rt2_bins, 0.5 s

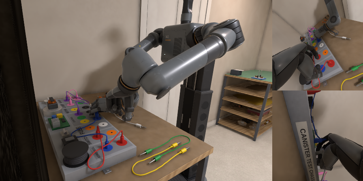R 635 61 47, 61 -55 -57, 79 43 44, 0, tips 10 38 105, 25 56 109, 6 45 62, -14 43 57. L 589 380 158, 1 0 -100, -24 97 0, 9, tips 17 -28 107, 26 -64 109, 6 -44 75, -13 -40 67. Base. Camera 761 865 408, -40 -87 -28, -91 41 4

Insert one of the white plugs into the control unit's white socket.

0 128 128 144 128 128 128 255 128 128 128 128 128 128 128 128 128 128 128 128 128 128 128 128 128 128 229 128 128 128 128 128 128 128 128 128 128 128 128 128 128 128
